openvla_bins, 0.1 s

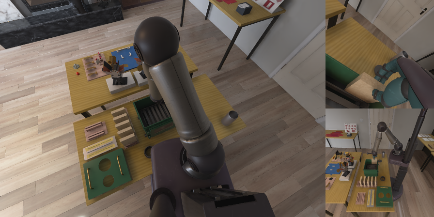R 77 -22 854, 2 47 88, 91 -37 18, 14, tips 15 33 124, 24 62 125, 7 62 125, -10 43 56, -22 41 51. Base. Camera 982, 0 -47 -88

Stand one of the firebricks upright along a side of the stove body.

128 129 130 128 128 128 0 128 128 128 128 128 128 128 128 128 128 128 128 128 128 128 128 128 128
